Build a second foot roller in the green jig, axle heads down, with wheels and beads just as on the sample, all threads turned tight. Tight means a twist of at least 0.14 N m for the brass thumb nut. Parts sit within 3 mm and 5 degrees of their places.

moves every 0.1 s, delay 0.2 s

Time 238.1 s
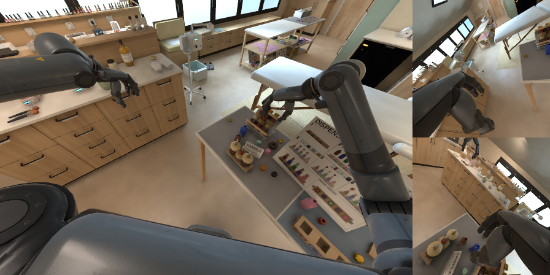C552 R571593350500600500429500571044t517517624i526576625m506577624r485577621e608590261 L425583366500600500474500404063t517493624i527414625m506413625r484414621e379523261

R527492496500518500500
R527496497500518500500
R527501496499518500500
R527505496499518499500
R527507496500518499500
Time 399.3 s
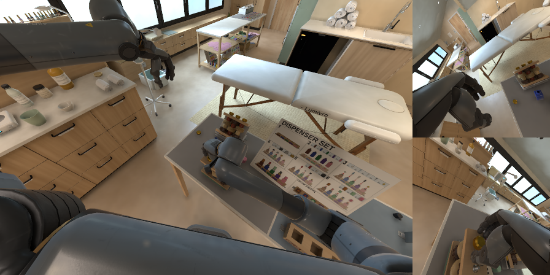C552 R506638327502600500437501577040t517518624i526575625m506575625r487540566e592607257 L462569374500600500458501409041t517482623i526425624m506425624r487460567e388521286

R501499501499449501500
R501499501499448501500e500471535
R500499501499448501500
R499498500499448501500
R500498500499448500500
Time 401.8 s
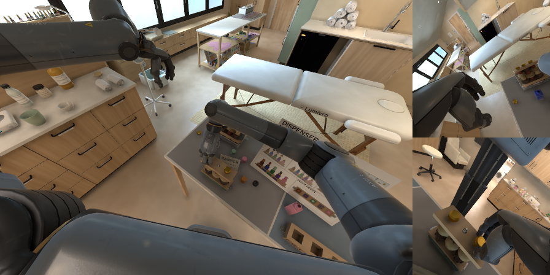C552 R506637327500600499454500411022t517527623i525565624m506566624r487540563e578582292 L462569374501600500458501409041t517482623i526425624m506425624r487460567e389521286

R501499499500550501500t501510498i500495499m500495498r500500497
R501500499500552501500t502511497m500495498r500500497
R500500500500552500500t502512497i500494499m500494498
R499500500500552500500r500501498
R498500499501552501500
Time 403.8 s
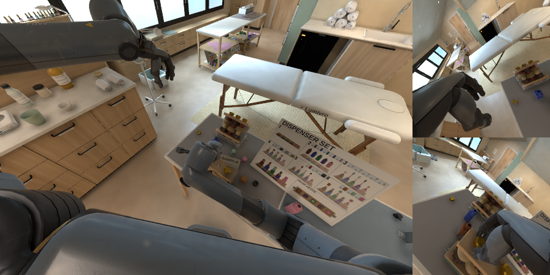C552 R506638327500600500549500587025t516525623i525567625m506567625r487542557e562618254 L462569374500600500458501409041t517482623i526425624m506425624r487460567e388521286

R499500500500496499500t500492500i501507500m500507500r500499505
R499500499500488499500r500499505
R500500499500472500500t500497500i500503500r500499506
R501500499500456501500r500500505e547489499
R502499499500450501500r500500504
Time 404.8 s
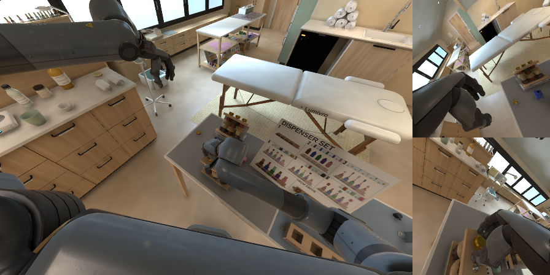C552 R506638327502600500429501571040t516518623i526575625m506575625r487540566e593605258 L462569374500600500458501409041t517482623i526425624m506425624r487460567e388521286

R501499501499449501500
R501498500499449501500
R500498500499449501500e488477534
R500499501499448501500
R499499501499448500500
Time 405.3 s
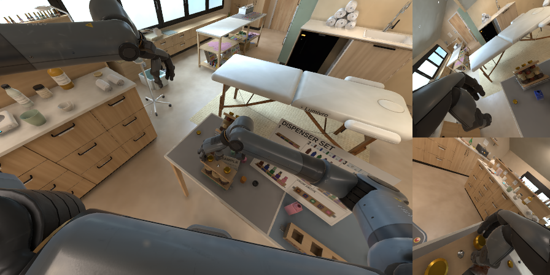C552 R506638327501600501400501491040t516518623i526575625m506575625r487540566e597587276 L462569374500600500458501409041t517482623i526425624m506425624r487460567e388521286

R499498500499447500500
R500499500499448500500
R500499500499451500500
R499499499499469499500
R499499499500489499500
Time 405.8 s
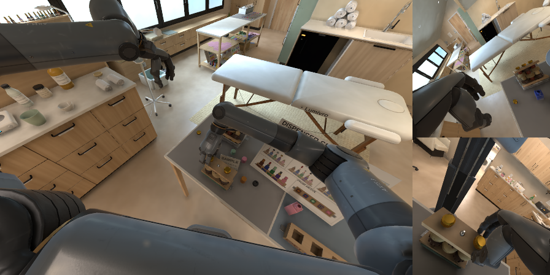C552 R506637327500600500456500410040t516518623i526575625m506575625r487540566e579581292 L462569374500600500458501409041t517482623i526425624m506425624r487460567e388521286

hold
hold
hold
hold
hold
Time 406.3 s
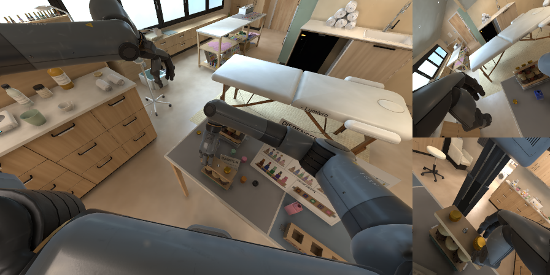C552 R506637327500600500459500409040t516518623i526575625m506575625r487540566e577580293 L462569374500600500458501409041t517482623i526425624m506425624r487460567e388521286

hold
hold
hold
hold
Rt500503500i500497500m500497500
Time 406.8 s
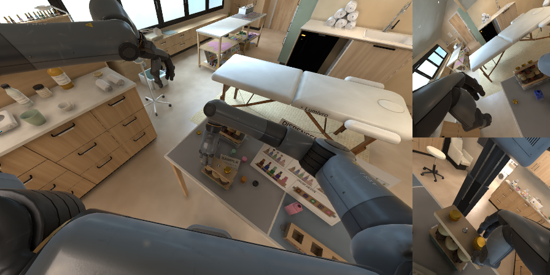C552 R506637327500600500459500409040t516518623i526575625m506575625r487540566e577580293 L462569374500600500458501409041t517482623i526425624m506425624r487460567e388521286

R500500500500501500500t500509500i499492500m500491500
Rt500512500i499488500m500488500
R501500500500502500500t500511500i499489500m500492500
Rt500503500i499494500m500494500
R500500500500501500500t501501499i500499499m500498499
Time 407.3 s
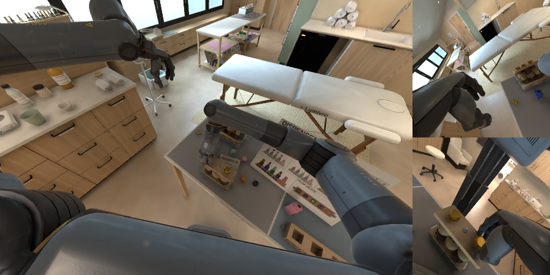C552 R506637327500600500458500409023t516526624i525566625m506566625r487540566e577580293 L462569374500600500458501409041t517482623i526425624m506425624r487460567e388521286

R500500500500501500500t502507498i500497499m500496498r500500499
R500500500500505500500t502513496i500495498m500494497r500500497
R500500500500523500500t502514496
R500500499500542500500i499493498m500493497r500500497
R501500499500550501500r500500497
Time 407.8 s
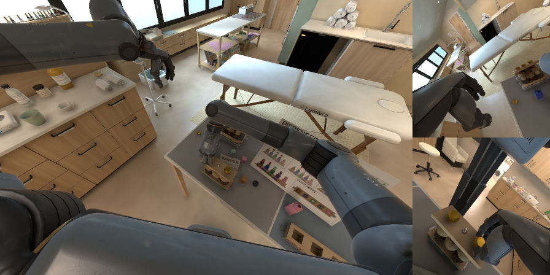C552 R506637327501600500444501417021t517527623i525565625m506565625r487541564e581581291 L462569374501600500458501409041t517482623i526425624m506425624r487460567e389521286

R501500499500552501500t501512497e538509470
R500500499500553500500r500500497
R499500499500552500500
R499500500501551501500r500501497e518519466
R499500500501552501500
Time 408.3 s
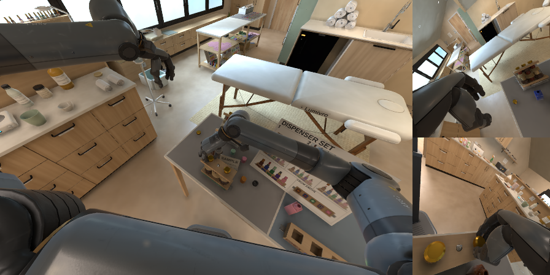C552 R506638327502600499400502501021t516527623i525565625m506564625r487541560e598587275 L462569374500600500458501409041t517482623i526425624m506425624r487460567e388521286

R499500499501552501500
R499500499501552500500m500493498r500501498
R499500500501552500500
R499500501501552499500
R499500501501553499500
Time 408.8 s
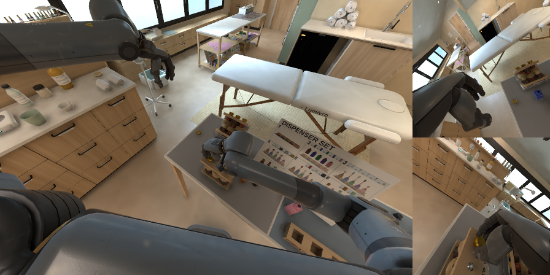C552 R506638327500600499445501583021t516527623i525565625m506564625r487542557e594604259 L462569374500600500458501409041t517482623i526425624m506425624r487460567e388521286

R499500501501553499500
R499500500501552499500
R500500500500548499500t502509498i500495499m500495498
R500499500500531499500t501503500i500498500m500498500
R500499500500512499500t500499500i500501500m500501500
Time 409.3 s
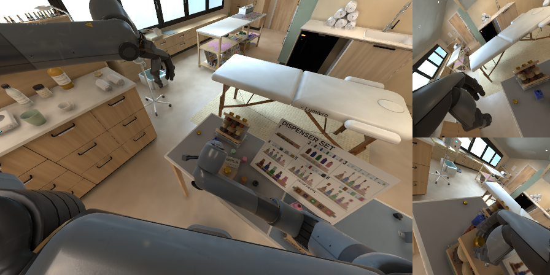C552 R506638327499600500543501590021t516527623i525565625m506564625r486542556e568617255 L462569374500600500458501409041t517482623i526425624m506425624r487460567e389521286

R500500500500504499500t500499500
Rt500499500i500502500m500502500
Rt500498500i500503500m500503500
Rt500495500i501507500m500507500r500499502
R500500500500496500500t501492500i501508500m500509500r500499505
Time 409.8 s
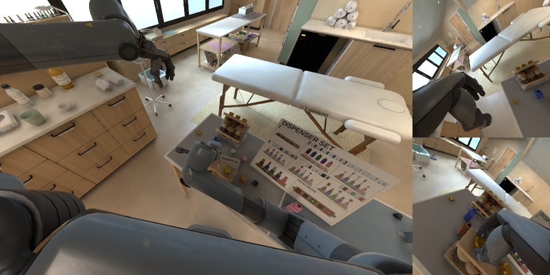C552 R506638327500600500548500587026t516524623i525567625m506567625r486542556e563618256 L462569374500600500458501409041t517482623i526425624m506425624r487460567e388521286

R500500500500489500500t501495500m500507499r500499505
R501500500500472500500r500499506e532493501
R501500499500456500500r500499505
R501500499500450500500r500499505
R501500499500448500500r500500503e550476505
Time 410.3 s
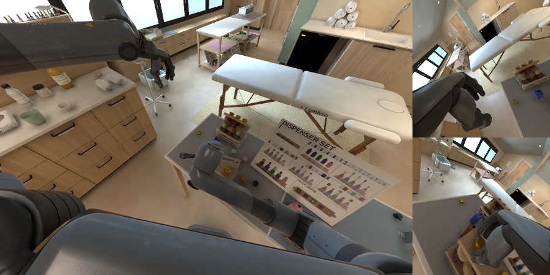C552 R506638327501600500501500600041t517518623i526575625m506575624r487540564e576615256 L462569374501600500458501409041t517482623i526425624m506425624r487460567e388521286

R500499499500448501500
R500499499499448501500
R500499500499448501500
R501499501500449501500
R502499501500448501500
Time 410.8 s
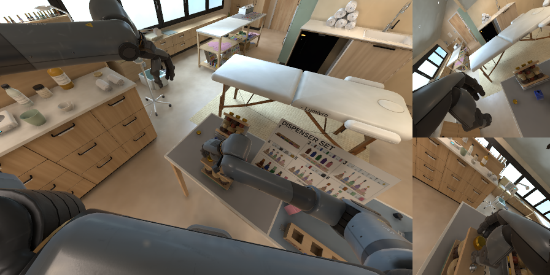C552 R506638327502600500417501556041t517518623i526575625m506575624r487540567e598599263 L462569374500600500458501409041t517482623i526425624m506425624r487460567e388521286

R501499501499448501500e498468534
R500498501499448501500
R499498500499448500500
R499499500499448500500
R500499500499448500500
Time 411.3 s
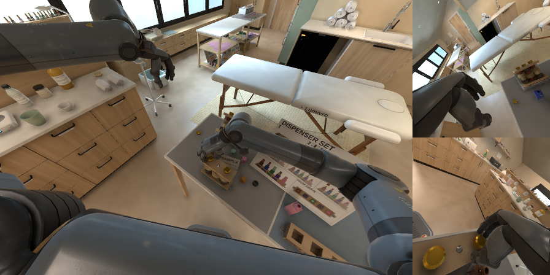C552 R506638327501600501404501471041t517518623i526575625m506575624r487540567e595583281 L462569374500600500458501409041t517482623i526425624m506425624r487460567e388521286

R500499500499448500500
R500499500499452499500
R500499499499470499500
R500499499499489499500
hold
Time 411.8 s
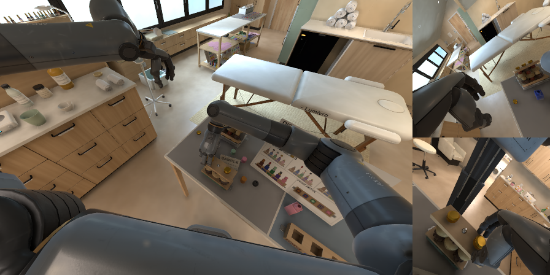C552 R506637327500600500459500409041t517518623i526575625m506575624r487540567e578578293 L462570374500600500458501409041t517482623i526425624m506425624r487460567e389521286

R501500499500500500500
R500500500
hold
hold
hold
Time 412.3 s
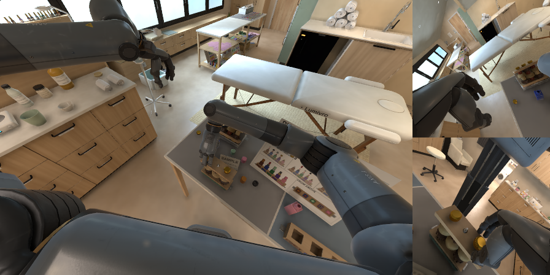C552 R506637327500600500459500409041t517518623i526575625m506575624r487540567e577578294 L462569374500600500458501409041t517482623i526425624m506425624r487460567e388521286

hold
hold
hold
Rt500503500i500496500m500498500
R500500499500501500500t500508500i499491500m500492500
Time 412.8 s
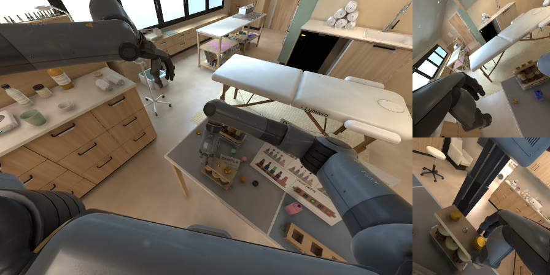C552 R506637327500600500459500409041t517518623i526575625m506575624r487540567e577578294 L462569374500600500458501409041t517482623i526425624m506425624r487460567e388521286

Rt500512500i499487500m500489500
R501500500500501500500t500511500i499494499m500488500
R501500500500502500500t500505500i499494499m500495500
Rt500500499i500496499m500500499
R500501500500501500500t501506498i499494499m500498498r500500499
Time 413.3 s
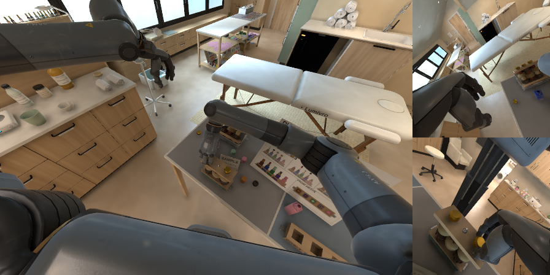C552 R506637327500600500457500410023t516526624i525565625m506565625r487540567e578578294 L462569374500600500458501409041t517482623i526425624m506425624r487460567e388521286

R500501500500505500500t502511497i499493498m500496498r500500497
R500500500500523500500t502514497i499493498m500495499
R500500500500542500500i499492498r500500497
R501500499500551500500r500500497
R501500499501552501500m500495498r500500497e539508471
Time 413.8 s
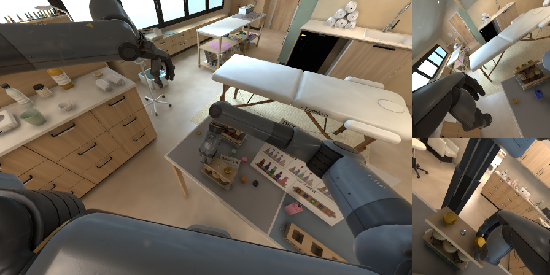C552 R506638327501600500429500430021t516527623i525564625m506565624r487540564e586581289 L462570374501600500458501409041t517482623i526425624m506425624r487460567e389521286

R500500500501552501500r500500497
R499500500500552501500
R499500499500551501500r500501497e519517467
R499500499501551500500
R499500499501552500500
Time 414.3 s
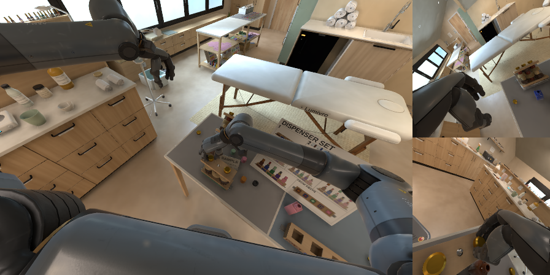C552 R506638327501600499404501529021t516527623i525564625m506565624r487541559e601587272 L462569374501600500458501409041t517482623i526425624m506425624r487460567e388521286

R499500499501552501500r500501498
R499500500501553500500
R499500501501552499500
R499500501501553499500
R499500501501553499500
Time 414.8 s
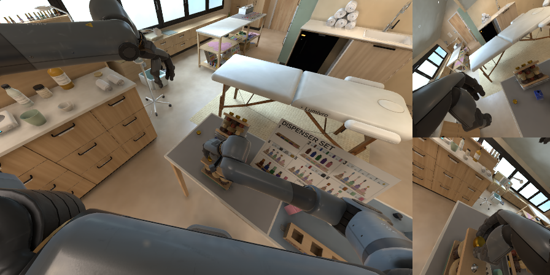C552 R506638327500600499463501593021t516527623i525564625m506565624r487542556e591606259 L462569374500600500458500409041t517482623i526425624m506425624r487460567e388521286

R499500501501553499500
R500500500500549499500t502509498i499494499m500496499r500501500
R500500499500531499500t501503500i500498500m500499500r500501500
R500500500500512499500t500499500i500501500m500501500r500499500
R501500500500503499500t500499500m500501500r500499500
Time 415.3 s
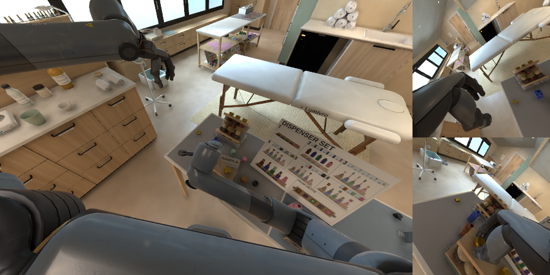C552 R506638327500600500547500588022t516526624i525564625m506566625r486543556e567617257 L462569374501600500458501409041t517482623i526425624m506425624r487460567e389521286

R501500500500501499500t500498500i500502500m500502500
R500500500500501500500t500498500i500503500m500503500
Rt500495500i501508500m500506500r500500502
R500500499500496500500t501492500i501509500m500507500r500499505e507498502
R500500499500488499500t501495500i501507499r500499507
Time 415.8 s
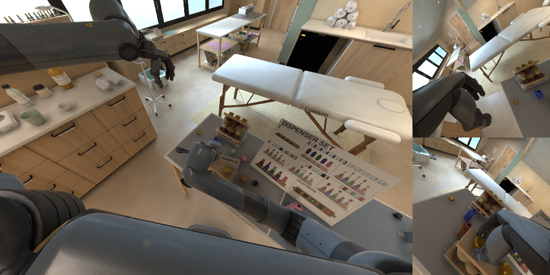C552 R506638327500600500549500587029t516523624i525568625m506569625r487542557e565617257 L462569374500600500458501409041t517482623i526425624m506425624r487460567e388521286

R500500500500472500500t501498500m500503500r500498506
R501499500500457501500r500499505
R502499499500449500500e553480501
R501499499500448500500r500500502
R500499500500448501500
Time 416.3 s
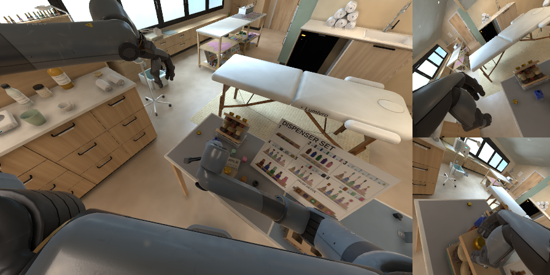C552 R506638327501600500491500600040t517518624i526575624m506575625r487540565e583611258 L462569374501600500458501409041t517482623i526425624m506425624r487460567e388521286

R500500500500448501500
R501500500500448501500
R501498500499449501500
R501498501499449501500
R501499501499448501500
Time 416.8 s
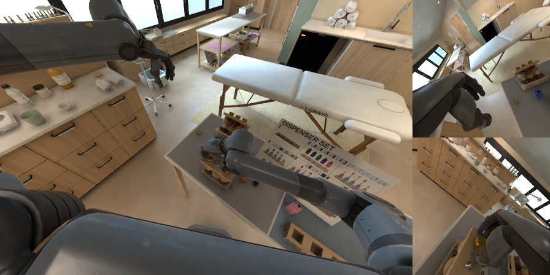C552 R506638327502600500412501548040t517518624i526575624m506575625r487540566e601592267 L462569374500600500458501409041t517482623i526425624m506425624r487460567e388521286

R500499501499448501500
R499498501499448501500
R499498500499448500500
R499499500499448500500
R500499500499448500500
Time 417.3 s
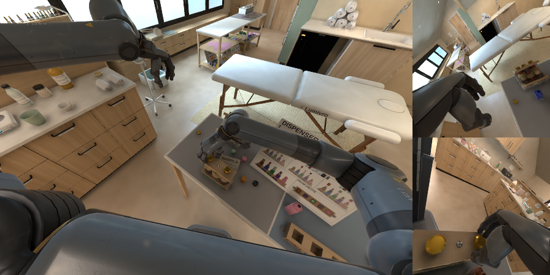C552 R506638327500600501412501453040t517518624i526575624m506575625r487540566e593579285 L462569374500600500458501409041t517482623i526425624m506425624r487460567e388521286

R500499500499451500500
R499499499500469499500
R499499499500489499500
hold
hold
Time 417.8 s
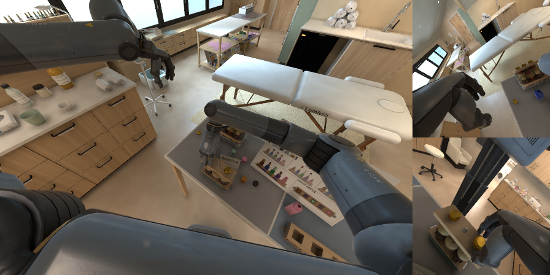C552 R506637327500600500460500408040t517518624i526575624m506575625r487540566e578576294 L462569374501600500458501409041t517482623i526425624m506425624r487460567e389521286

hold
hold
hold
R500500500
hold
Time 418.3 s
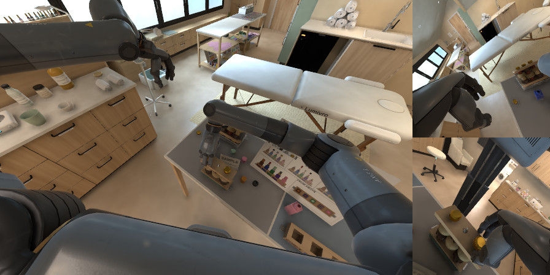C552 R506637327500600500460500409040t517518624i526575624m506575625r487540566e577576295 L462569374500600500458501409041t517482623i526425624m506425624r487460567e388521286

hold
hold
R500501500500501500500t500503500i500498500m500497500
R500501500t500509500i499493500m500492500
R500500500500501500500t500512500i499489500m500488500
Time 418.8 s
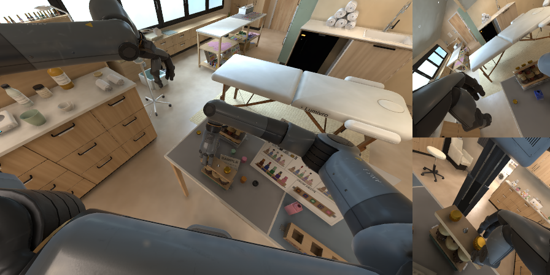C552 R506637327500600500459500409039t517519624i526575624m506574625r487540566e577577295 L462569374500600500458501409041t517482623i526425624m506425624r487460567e388521286

R500500500500501500500t500511500i499489500m500489500
R501500499500502500500t500504500i500496500m500495500
Rt500501499i500501500m500498499
R500500500500501500500t501507498i500499499m500497498r500501499
R500500500500505500500t501512496i500496498m500494497r500500497
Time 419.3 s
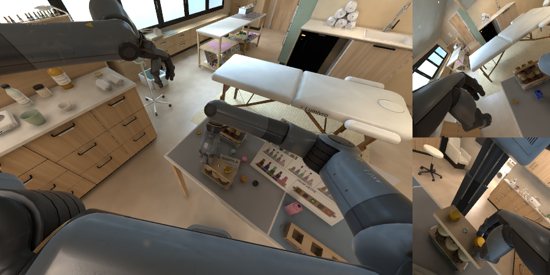C552 R506637327500600500457500410023t516526624i525566625m506565625r487540566e578577294 L462569374500600500458501409041t517482623i526425624m506425624r487460567e388521286

R500500500500523500500t501514496i500494498m500493497
R500500500500542500500r500500497
R500499499500550501500t502512497m500493497r500500497e540507475
R501500499500552501500r500500497
R500500499500552501500r500500497
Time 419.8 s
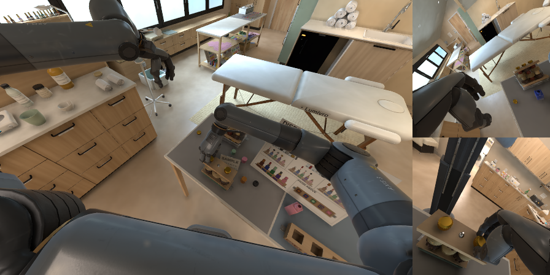C552 R506638327501600500412501453021t516528623i525565624m506565625r487540562e590579287 L462569374501600500458501409041t517482623i526425624m506425624r487460567e388521286

R499500500501552500500
R498500499501552500500r500501497e520515469
R499500499501552501500
R499500499501552501500
R499499500501552501500i500495499m500493498r500501499
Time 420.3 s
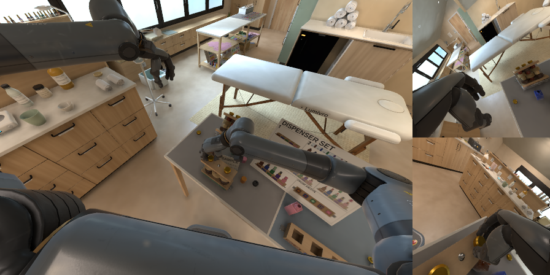C552 R506638327501600499412501548021t517528623i525565624m506565624r487541558e603587271 L462569374501600500458501409041t517482623i526425624m506425624r487460567e388521286

R499499501501552500500
R499500501501552500500
R498500501501553499500
R499499501501553499500
R500499501501553499500
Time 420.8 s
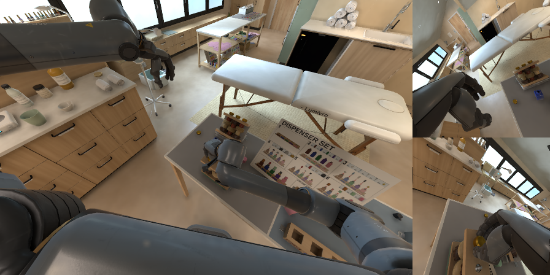C552 R506638327500600499481501598021t517528623i525565624m506565625r487542557e588608260 L462569374500600500458500409041t517482623i526425624m506425624r487460567e388521286

R500499500500549499500t501509498i500496499m500494498r500501499e448517502
R499499500500531499500t500503500i500499500m500498500r500501500
R499499500501512498500t500499500i500501500m500501500r500499500
R501499500500503499500t500499500r500499501
R501500499500501500500t501499500i500502500m500502500
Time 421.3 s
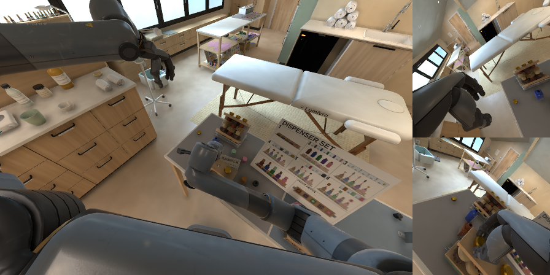C552 R506638327500600500548500588023t516526624i525566624m506566625r486542557e568615260 L462569374501600500458501409041t517482623i526425624m506425624r487460567e389521286

R501500499500501500500t501498500i500503500m500503500
R500500500t500495500i501506500m500507500r500500501
R499500500500496499500t500492499i501507500m500508499r500499505
R499500500500488500500t500494500r500498506
R501500500500472500500t500497500r500499506
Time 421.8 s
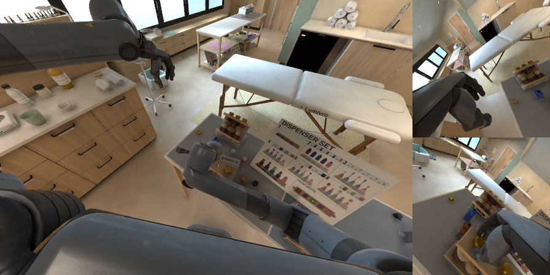C552 R506638327501600500544500590037t517520623i526573624m506574625r487541560e568615260 L462569374501600500458501409041t517482623i526425624m506425624r487460567e389521286

R502500499500457500500r500500505e547484500
R501500499500449500500
R501500499500448501500
R501499499499448501500
R500499500499448501500
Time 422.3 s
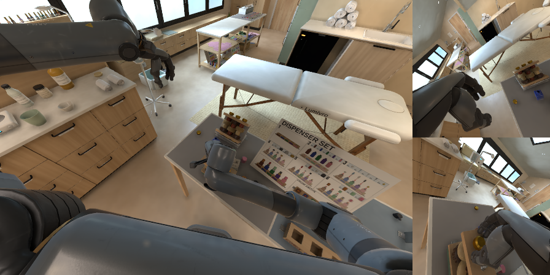C552 R506638327501600500472500596040t517518623i526575624m506575624r487540566e590606260 L462569374500600500458501409041t517482623i526425624m506425624r487460567e388521286

R500499501500448501500
R500499500500448501500
R501499500499449501500
R501498502499449501500
R501498502499448501500
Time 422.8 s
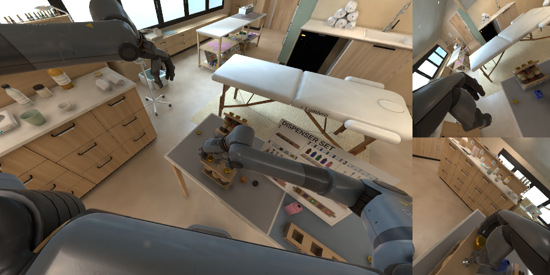C552 R506638327501600500404501529040t517518623i526575624m506575624r487540566e603585272 L462569374500600500458501409041t517482623i526425624m506425624r487460567e388521286

R499498500499448501500
R499498500499448500500
R499499500499448500500
R499499500499448500500
R500499499499451500500
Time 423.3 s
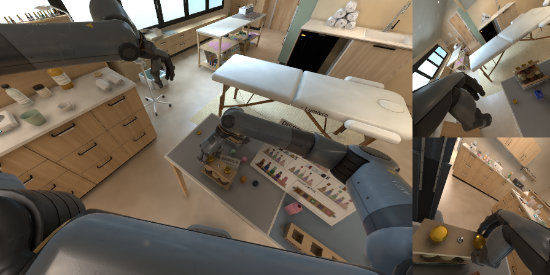C552 R506638328500600501429500430040t517518623i526575624m506575624r487540566e589577289 L462569374500600500458501409041t517482623i526425624m506425624r487460567e388521286

R500499499500470499500
R499499500500489499500
hold
R501500499
hold
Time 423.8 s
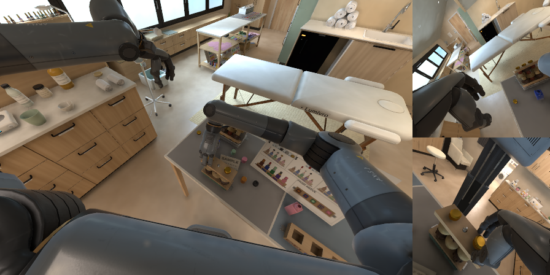C552 R506638328500600500460500408040t517518623i526575624m506575624r487540566e578575295 L462570374500600500458501409041t517482623i526425624m506425624r487460567e389521286

hold
hold
R501500500500501500500t500506500i500496500m500495500
Rt500512500i499490500m500489500
R501500499500501500500t500512500i499489500m500489500
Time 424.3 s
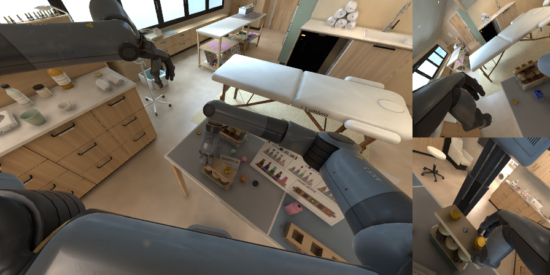C552 R506638327500600500459500409036t517521624i526573624m506573624r487540566e578575295 L462570374501600500458501409041t517482623i526425624m506425624r487460567e389521286

R501500499500502500500t500507500
Rt501502499i500501500m500500499
R500500500500501500500t501508497i500500499m500498498r500500497
R500500500500501500500t502512496i500498499m500496498
R500500500500505500500t501510497r500500497
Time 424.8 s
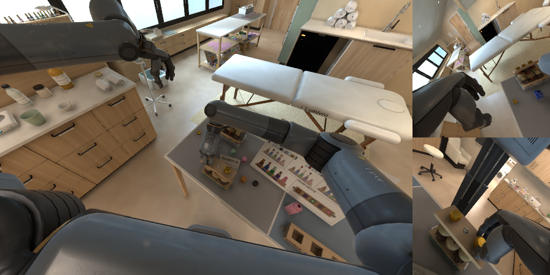C552 R506638327500600500457500410022t517528623i525567624m506567624r487541565e579575295 L462570374500600500458501409041t517482623i526425624m506425624r487460567e388521286

R500499499500523500500t501510498i500495499m500493498r500500497
R500499499500542500500r500500497e535505482
R500500499500550501500
R500500499500552501500t501511497r500500497
R500500499500552500500
